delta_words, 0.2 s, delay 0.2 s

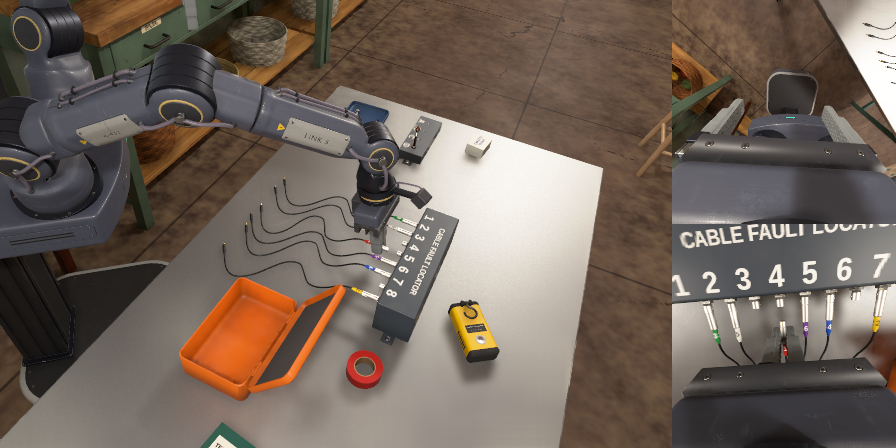R 136 729 666, 15 98 -8, -43 0 -90, 7. L -275 474 1073, 0 100 0, 28 0 -96, 110. Camera 1627, 5 71 70, 100 -7 0

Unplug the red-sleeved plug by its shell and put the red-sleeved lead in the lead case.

R left 24 up 47 away 13 tipnear 1 tipright 2 close 7 L right 0 tipaway 0
